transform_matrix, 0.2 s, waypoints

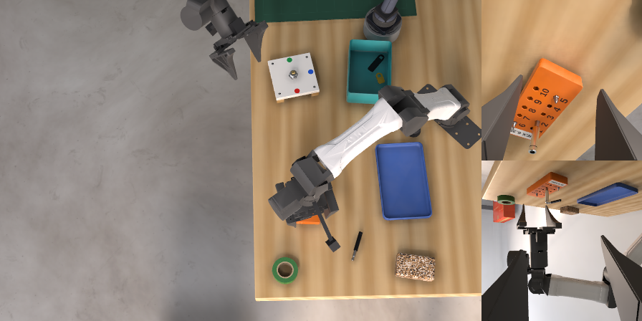R 414 -80 198, 5 83 -55, -99 -3 -14, 75. L 529 278 58, -3 -8 -100, 90 -43 1, 75. Camera 866 568 1627, -19 -31 -93, -75 65 -7
right matrix: 0.134 -0.990 0.048 0.414 -0.552 -0.035 0.833 -0.080 -0.823 -0.138 -0.551 0.198; gripper: 0.075
left matrix: 0.430 0.903 -0.026 0.529 0.899 -0.430 -0.083 0.278 -0.086 0.012 -0.996 0.058; gripper: 0.075

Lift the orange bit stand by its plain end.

right matrix: 0.133 -0.990 0.048 0.414 -0.552 -0.034 0.833 -0.080 -0.823 -0.137 -0.551 0.198
left matrix: 0.470 0.882 -0.039 0.526 0.878 -0.471 -0.080 0.272 -0.089 0.003 -0.996 0.046
